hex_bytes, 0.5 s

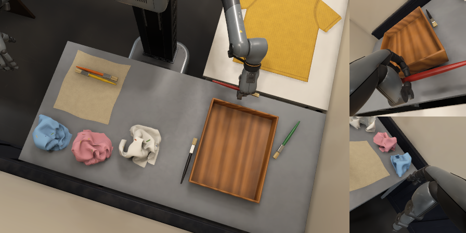R -649 964 456, 0 100 0, 13 0 -99, 96, tips 17 -13 122, 29 106 123, 6 107 125, -18 107 121. L 283 1084 339, 0 100 -1, 2 1 100, 2, tips 17 -32 108, 25 -56 109, 6 -44 65, -13 -42 58. Base. Camera 1165, 0 98 20, 100 0 0

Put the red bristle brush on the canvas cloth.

800800800800800800000800800800800800800800800800800800800B6B4EE78C800800800FFF800800800800800800800800800800800800800800800
